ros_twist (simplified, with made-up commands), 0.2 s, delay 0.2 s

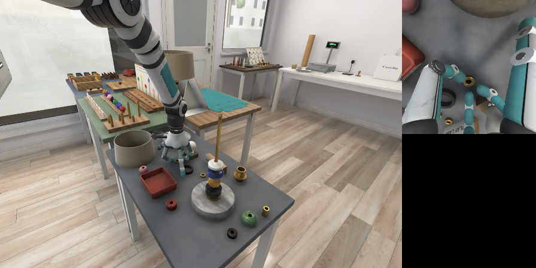R 576 329 13, 0 0 -100, 100 -1 0, 31, tips 0 -24 133, 113 -37 129, 14 19 132, -14 19 133, -113 -36 129. Base. Camera 241 -292 528, 53 71 -48, 81 -58 4

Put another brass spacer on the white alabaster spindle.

twist: {linear: {x: 0.000, y: -0.004, z: -0.025}, angular: {x: 0.00, y: 0.00, z: 0.00}}
gripper: {position: 0.031}
thumb: {thumb_x: 0.000, thumb_y: 0.000, thumb_z: 0.000}
index: {index_x: 0.000, index_y: 0.000, index_z: 0.000}
middle: {middle_x: 0.000, middle_y: 0.000, middle_z: 0.000}
ring: {ring_x: 0.000, ring_y: 0.000, ring_z: 0.000}
little: {little_x: 0.000, little_y: 0.000, little_z: 0.000}
cmd_vel: {linear: {x: 0.000, y: 0.000}, angular: {z: 0.00}}
